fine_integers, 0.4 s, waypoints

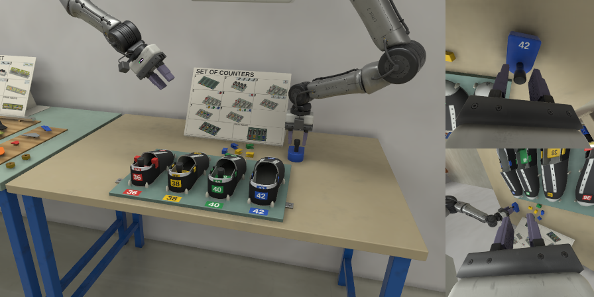R 160 -204 309, 0 70 -71, 0 -71 -70, 27. L -62 203 76, -1 0 -100, 0 100 0, 38. Base. Camera 1134 217 538, -89 -22 -39, -24 97 2
16042,-20395,30852,-23615,26,69,2711,-6193,20261,7639,-24,-31365,-21,3845,0,0,0

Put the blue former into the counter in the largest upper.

16022,-20375,30853,-23610,24,62,2711,-6164,20363,7611,-21,-31357,-27,45,4,1,0
